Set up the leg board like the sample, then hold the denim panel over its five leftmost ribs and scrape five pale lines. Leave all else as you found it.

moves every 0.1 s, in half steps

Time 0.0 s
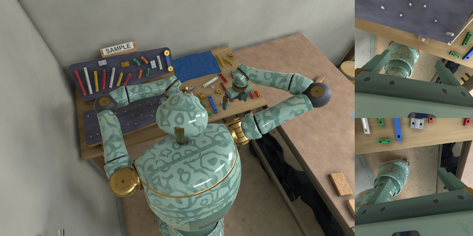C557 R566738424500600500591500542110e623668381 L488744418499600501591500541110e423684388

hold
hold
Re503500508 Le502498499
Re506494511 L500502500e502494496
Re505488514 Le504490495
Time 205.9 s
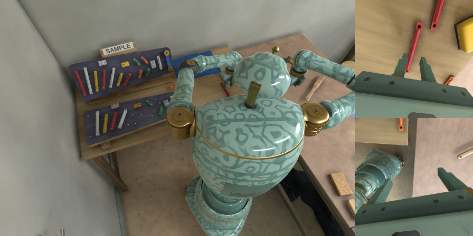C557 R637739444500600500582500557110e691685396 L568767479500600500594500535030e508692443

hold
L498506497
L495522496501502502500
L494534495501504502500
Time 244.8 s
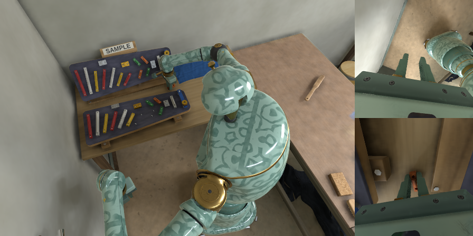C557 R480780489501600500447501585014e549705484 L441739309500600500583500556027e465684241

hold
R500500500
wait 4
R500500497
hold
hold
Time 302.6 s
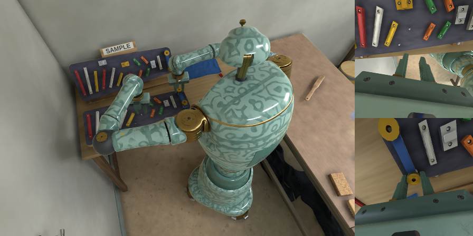C557 R495760466501600500400501495030e562706492 L448739416500600500600500500027e430684346

R501500494498612501500
R501500494498610501500
R501500494500610503500
R502500496501612502500
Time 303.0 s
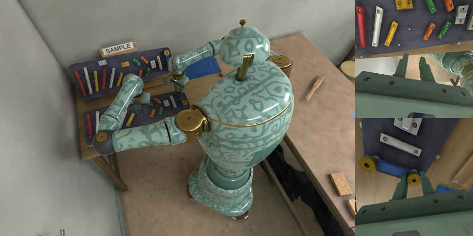C557 R495760465500600500428500569029e562700494 L447739416500600500600500500027e430684346

R504500499500612500500e497478502
R502498499500496500500
hold
hold
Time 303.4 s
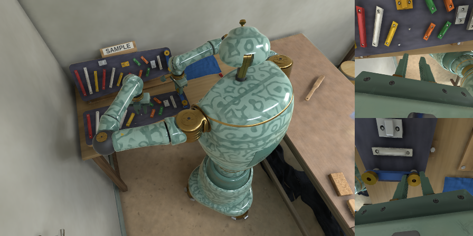C557 R495760465501600501444500583028e561699494 L448739416500600500600500500027e430684346

hold
hold
R502498499500494500515
hold
hold
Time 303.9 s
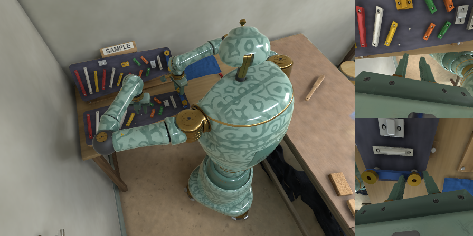C557 R495760465501600501442500581043e561699494 L448739416500600500600500500027e430684346

hold
hold
R504480502
R510454503500500500487
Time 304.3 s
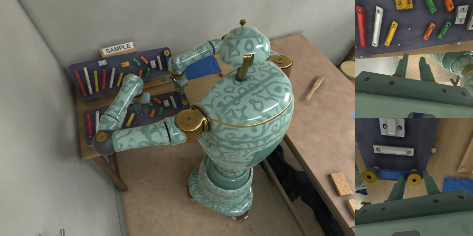C557 R495760465501600500441500581043e562698494 L448739416500600500600500500027e430684346

R518448507500506500500
R530460513500514500500
R537476520500524500500
R540488520500534500500
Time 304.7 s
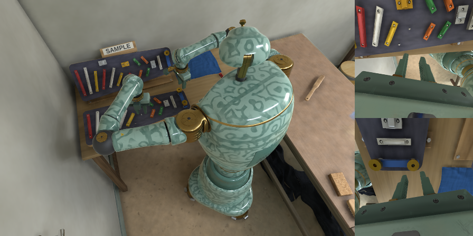C557 R501750468500600501450499586030e567691498 L448739416500600500600500500027e430684346

R546496521499538498500
R552498526499538498500
R556500528500538500500
R556500528500538500500
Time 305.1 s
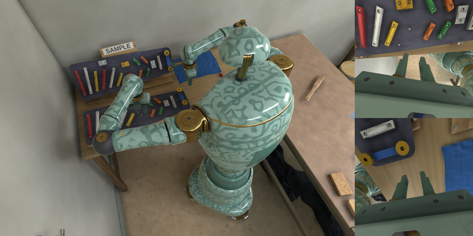C557 R511749474500600501476499597030e577688503 L447739416500600500600500500027e430684346

R556500528499538498500
R556498528499538498500
R556498528500538500500
R556500528500538500500
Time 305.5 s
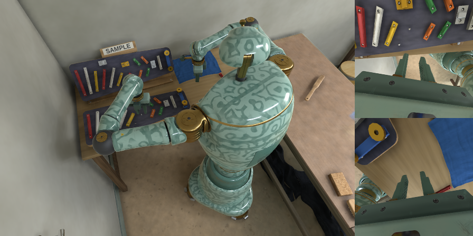C557 R523749480500600501505499600030e590685507 L447739416500600500600500500027e430684346

R554500529500538500500
R554500529500538500500
R556498528500538500500
R556498528499538498500
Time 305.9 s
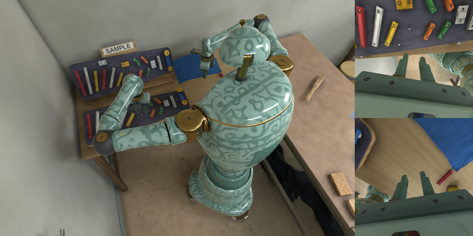C557 R535749486500600501533499594030e603683509 L448739416500600500600500500027e430684346

R556500528499536498500
R556500528500536500500
R554500529500538500500
R556500528500538500500
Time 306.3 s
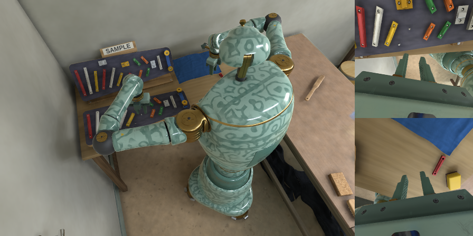C557 R547749493500600500558500582030e617682508 L448739416500600500600500500027e430684346

R555500526500538500500
R553498528500538500500
R546500525499538498500
R537504520499538498500
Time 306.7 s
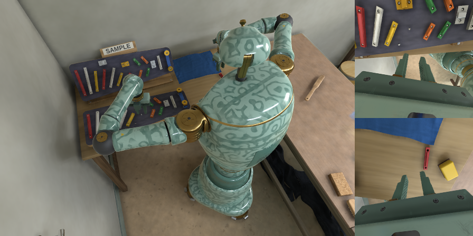C557 R558750498500600500578500562030e629682505 L448739416500600500600500500027e430684346

R533514518500532500500
R533522518500526500500
R532544516500516500500
R525566514
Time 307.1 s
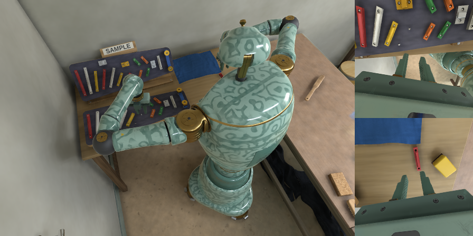C557 R565755502500600500589500546030e636684503 L448739416500600500600500500027e430684346

R516572508
R505560504
R500538500
hold
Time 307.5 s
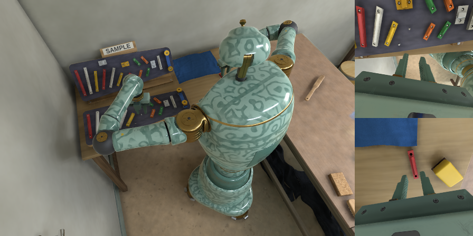C557 R567768503500600500589500546030e636690503 L448739416500600500600500500027e430684346

hold
hold
R500514503500502500500
R499532508
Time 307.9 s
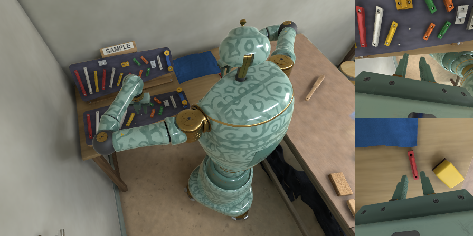C557 R567769504500600500589500545030e636691503 L448739416500600500600500500027e430684346

R499538508
R499536506
R500532503502500499500
R500528500
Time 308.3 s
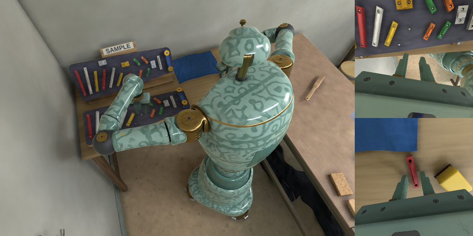C557 R567777505501600500589499545030e634694503 L448739416500600500600500500027e430684346

R500516500
hold
R502498499
R502498499500500500470
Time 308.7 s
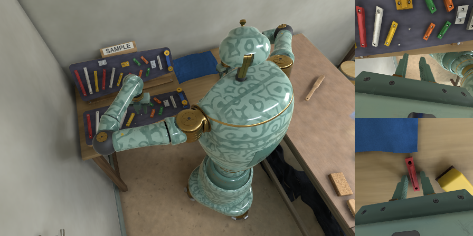C557 R567780505501600500589499545030e633695503 L448739416500600500600500500027e430684346

hold
hold
hold
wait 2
R500470500
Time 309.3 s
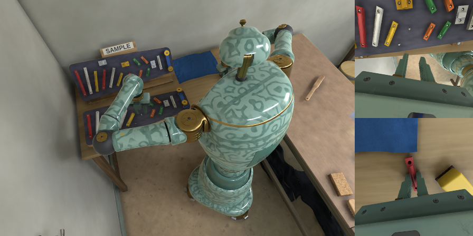C557 R567780505501600500589499545013e633695503 L448739416500600500600500500027e430684346

R500440500
R502420499
R502414496
R498408497
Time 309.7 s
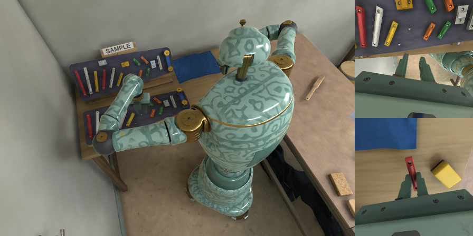C557 R567767505501600501589499545013e636689503 L448739416500600500600500500027e430684346

R490412497
R475428494499494498500
R463446490499486498500
R458468491500474500500
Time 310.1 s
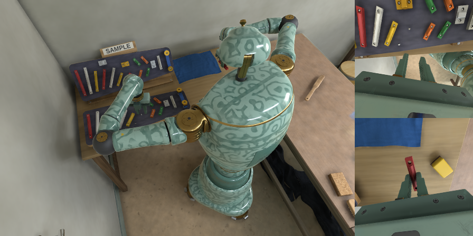C557 R562749504501600500587499549013e633682504 L448739416500600500600500500027e430684346

R457482492500464500500
R450492490500462500500
R440498487500462500500
R436500485500460500500
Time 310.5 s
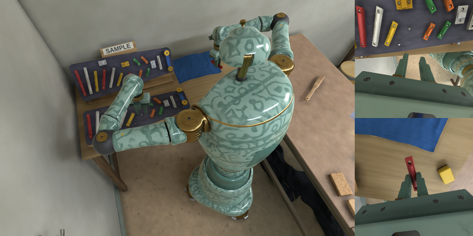C557 R553746502502600500573499568013e622681507 L448739416500600500600500500027e430684346

R435498486501460502500
R435498486501462502500
R435498486500462503500
R435498486500462503500
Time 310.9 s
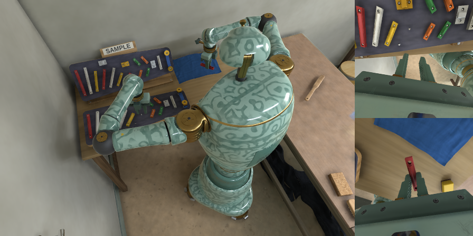C557 R537746499501600500547499588013e608682509 L448739416500600500600500500027e430684346

R435500486500462500500
R435500486500460500500
R435498486501460502500
R435498486501462502500
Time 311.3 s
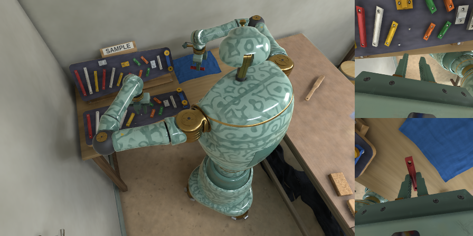C557 R522746496501600500519500598013e594684508 L447739416500600500600500500027e430684346

R434498485501462502500
R435498486501462502500
R435498486501462502500
R435498486501460502500
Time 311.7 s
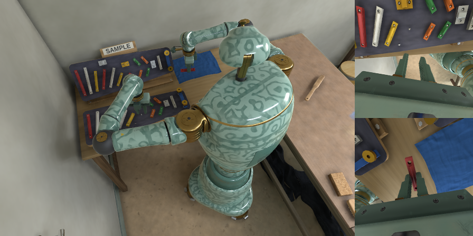C557 R508746493501600500491500600013e580687505 L448739416500600500600500500027e430684346

R435500486501460502500
R435498486501462502500
R436498488501462502500
R444500489501462502500
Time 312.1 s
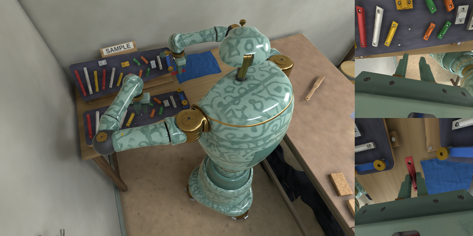C557 R494746490501600500462500593013e566689498 L448739416500600500600500500027e430684346

R456504491501464502500
R465518494501478502500
R475532496
R488524497
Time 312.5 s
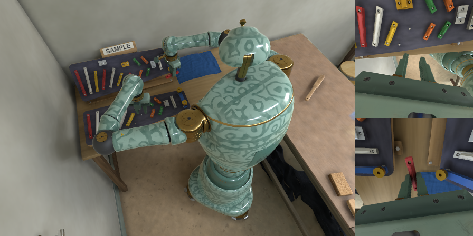C557 R487749489501600500447500585013e558693493 L448739416500600500600500500027e430684346

R497508500
hold
hold
B500500501
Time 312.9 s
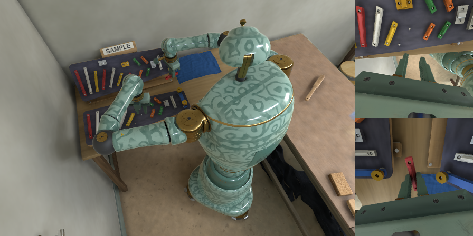C557 R486751488500600500447500585013e558694492 L448739416500600500600500500027e430684346

B500500507
B500500519
R500498497 B500500533
B500501546
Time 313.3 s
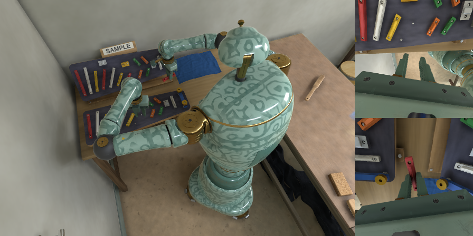C557 R480752484500600500443500582013e552694492 L446739410500600500600500505027e432684339

B500501557
B500500565
B500500571
B500501575
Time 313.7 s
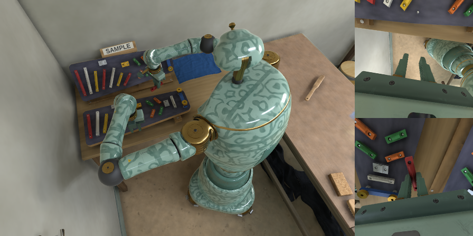C557 R464751469500600500430500572013e532694487 L442739390500600500598500521027e442684314

B500501576
B500501574
B499501569
B499500562
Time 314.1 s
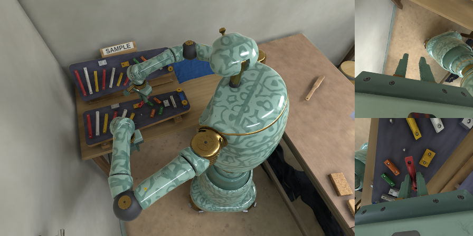C557 R446751440500600500415500553013e509694476 L444739359500600500590500544027e459684288

B500500553
B500500542
B500501529
B500500515
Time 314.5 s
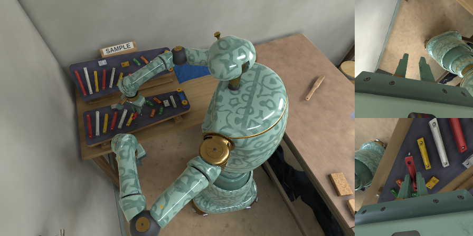C557 R439752425500600500409500542013e497694468 L447739344500600500584500555027e472684275

hold
hold
hold
hold
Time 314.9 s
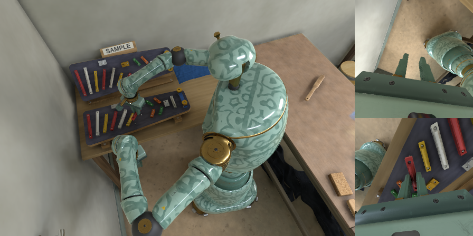C557 R439751423500600500409500540013e497694467 L448739342500600500583500556027e473684274

hold
hold
R501502502
R503518500
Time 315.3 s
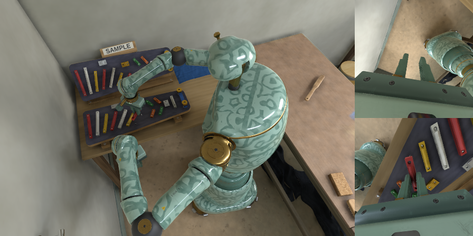C557 R439751423500600500408500540013e497694467 L448739342500600500583500556027e473684274

R503534500
R501544502
R501544502502500499500
R503536500
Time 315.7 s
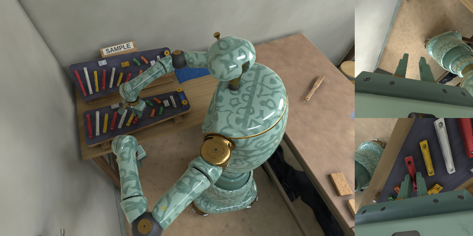C557 R439760423501600501409500540013e497699466 L448739342500600500583500556027e473684274

R502526499
R502520499
R500518500
hold
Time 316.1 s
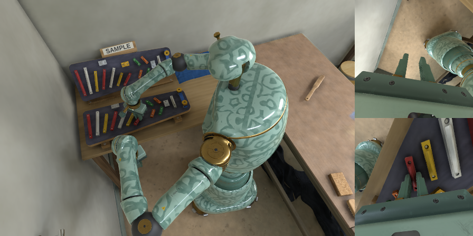C557 R439766423501600501408500540013e497702465 L448739342500600500583500556027e473684274

R502502499
hold
hold
R500500500500500500500
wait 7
R500500500500500500510
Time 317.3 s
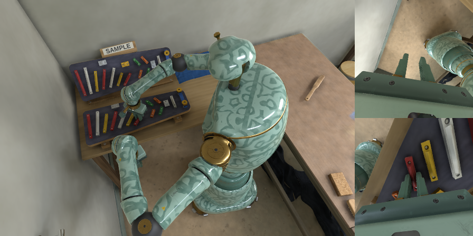C557 R439766423501600501409500540013e497702465 L448739342500600500583500556027e473684274

R500500500500500500509
R502498499 L500500500500500500540
R503480500 L499498516500498500540
R503456500 L498498541501496502540
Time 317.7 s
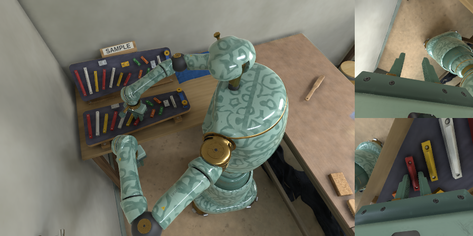C557 R439764423501600501408500540022e497701466 L448739343500600500582500557058e472684275

R501432502 L497500570501494502532
R503418500 L495500591501492502500
R508412507 L492498603501490502500
R516414518502500499540 L492498606504488502500
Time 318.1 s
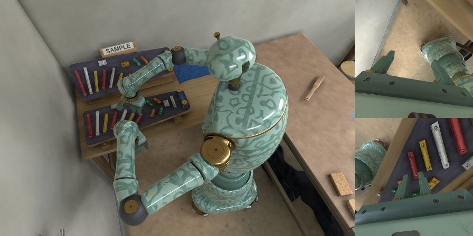C557 R440748424500600501409500540022e497692469 L446739361499600500579500561090e461683290

R526432535499508498540 L493498608504488502500
R537454552499520498540 L495498606502490503500
R548476571500528500528 L495498606502490503500
R559492583500532500500 L493498608504490502500
